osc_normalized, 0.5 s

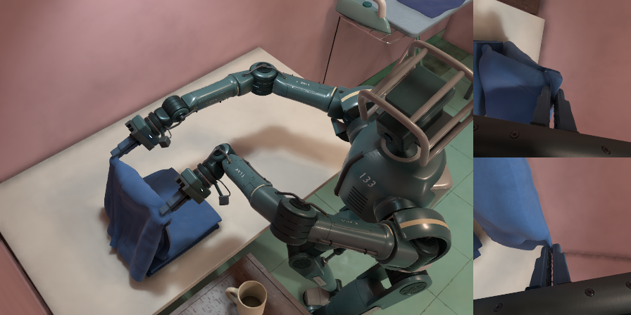R 764 -163 1075, 83 40 -40, 33 24 91, 4. L 629 36 1065, 78 47 -40, 34 22 91, 7. Base. Camera 548 736 2107, -9 -64 -77, -99 10 3

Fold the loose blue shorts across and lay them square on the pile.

[-0.148, -0.105, -0.131, -0.005, 0.043, 0.053, 0.88, -0.143, -0.100, -0.127, -0.014, 0.033, 0.024, 0.89, 0.000, 0.000, 0.000]
